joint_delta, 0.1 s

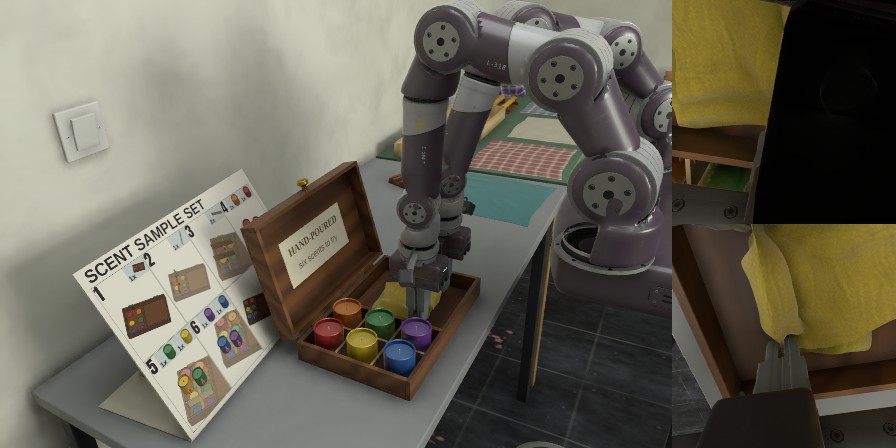R joints -43 43 20 97 1 20 -49, 347 79 40, 0 1 -100, 100 2 0, 3. L joints 0 28 36 113 13 3 -102, 347 189 36, 0 -1 -100, -100 -3 0, 7. Torso joints 726. Base. Camera -6 961 650, 50 -74 -45, -84 -53 -6

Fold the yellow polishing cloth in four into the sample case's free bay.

R505463488517519541478503 L497497420560415537588501 B500500500
